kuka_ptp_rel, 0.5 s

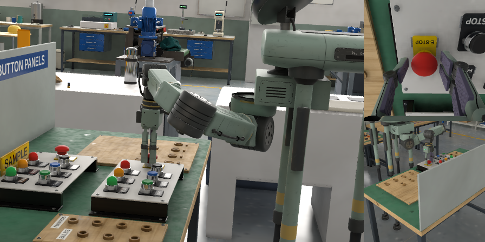R joints -70 104 68 137 64 94 109, 526 -14 74, 0 0 -100, 0 100 0, 56. Torso joints 620. Base. Camera 253 1642 532, 11 -97 -20, -99 -12 6

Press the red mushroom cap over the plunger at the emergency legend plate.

PTP_REL {A1 -0.04, A2 4.13, A3 -7.40, A4 -5.19, A5 -7.63, A6 4.05, A7 1.62}
